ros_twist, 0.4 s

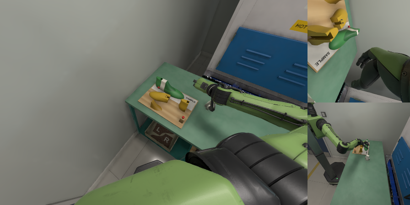R 474 -465 170, 44 -64 -63, 83 55 1, 50, tips 15 14 125, 24 79 125, 6 79 125, -10 40 66. Base. Camera 118 -23 693, 53 -18 -83, -31 -95 0

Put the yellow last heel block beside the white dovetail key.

twist: {linear: {x: -0.001, y: 0.002, z: 0.000}, angular: {x: 0.00, y: -0.01, z: 0.01}}
gripper: {position: 0.050}
thumb: {thumb_x: 0.000, thumb_y: 0.000, thumb_z: 0.000}
index: {index_x: 0.000, index_y: 0.000, index_z: 0.000}
middle: {middle_x: 0.000, middle_y: 0.000, middle_z: 0.000}
ring: {ring_x: 0.000, ring_y: 0.000, ring_z: 0.000}
cmd_vel: {linear: {x: 0.000, y: 0.000}, angular: {z: 0.317}}
